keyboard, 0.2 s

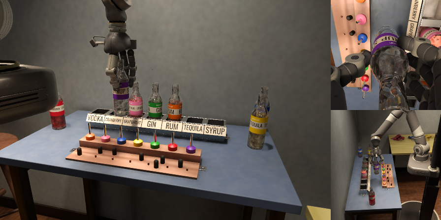R -163 170 829, -1 100 1, 23 -1 97, 51, tips 0 -33 175, 30 25 176, 0 41 179, -30 27 177. Camera 406, 0 31 95, 100 -1 0

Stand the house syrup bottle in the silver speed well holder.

> d48 f1 s2 x15
